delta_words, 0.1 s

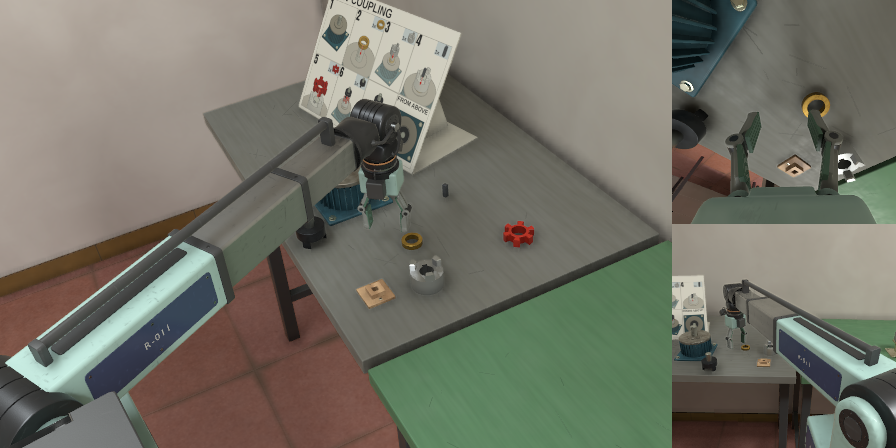R -19 927 1159, 0 100 0, 95 0 -31, 61. Base. Camera 975, -8 62 78, 99 13 0

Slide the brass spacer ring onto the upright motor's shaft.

R right 26 down 3 near 8 cw 2
